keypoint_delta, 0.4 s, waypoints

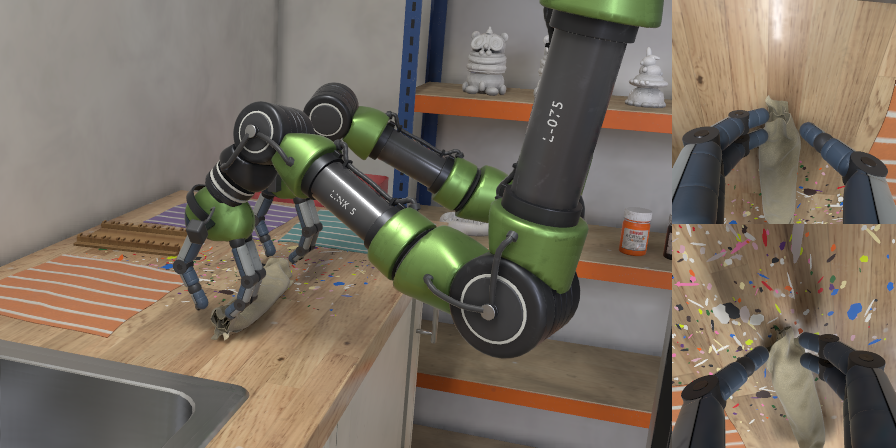R -65 371 1176, 0 100 0, 91 0 -41, 30, tips 0 -24 146, 12 23 147, -12 23 147. L -134 372 943, 0 100 0, -95 0 31, 30, tips 0 24 145, 12 -23 147, -12 -23 147. Base. Camera 1330, 1 27 96, 100 -5 0

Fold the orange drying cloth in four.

R456465498494500500504499500t500499500i500500500m500500500 L457465504495499501504499500t500500500i500500500m500500500
